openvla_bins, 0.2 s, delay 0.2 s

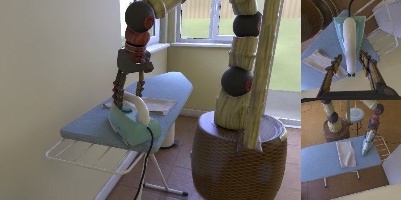R -76 -2 778, -17 81 56, -81 21 -55, 62. Camera 1254, 0 -94 -33

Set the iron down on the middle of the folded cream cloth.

128 128 128 128 128 128 22
